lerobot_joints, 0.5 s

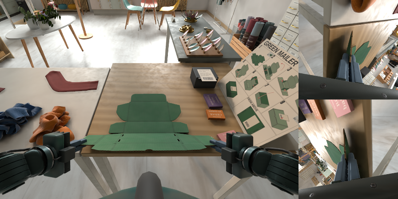R joints -13 68 -22 140 16 -46 151, 374 -221 75, 70 29 -65, -68 1 -73, 2. L joints -15 69 -20 140 17 -45 151, 376 228 77, 70 -29 -65, 68 1 73, 2. Torso joints 414. Base. Head 0 43. Camera 112 0 527, 73 0 -68, 0 -100 0
{"right_j1.pos": -13.2, "right_j2.pos": 68.2, "right_j3.pos": -22.2, "right_j4.pos": 140.4, "right_j5.pos": 16.0, "right_j6.pos": -45.8, "right_j7.pos": 151.4, "right_grip.pos": 2, "left_j1.pos": -15.0, "left_j2.pos": 69.0, "left_j3.pos": -19.8, "left_j4.pos": 140.1, "left_j5.pos": 16.7, "left_j6.pos": -44.8, "left_j7.pos": 151.4, "left_grip.pos": 2, "t1.pos": 414.1, "forward.pos": 0.0, "left.pos": 0.0, "turn_left.pos": 0.0, "pan.pos": 0.0, "tilt.pos": 43.1}

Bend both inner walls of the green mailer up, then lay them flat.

{"right_j1.pos": 26.2, "right_j2.pos": 58.9, "right_j3.pos": -30.8, "right_j4.pos": 123.7, "right_j5.pos": 69.2, "right_j6.pos": -80.8, "right_j7.pos": 133.5, "right_grip.pos": 0, "left_j1.pos": 26.1, "left_j2.pos": 59.0, "left_j3.pos": -29.5, "left_j4.pos": 123.6, "left_j5.pos": 69.8, "left_j6.pos": -81.0, "left_j7.pos": 133.5, "left_grip.pos": 0, "t1.pos": 414.0, "forward.pos": -0.1, "left.pos": 0.0, "turn_left.pos": 0.0, "pan.pos": 0.0, "tilt.pos": 43.1}
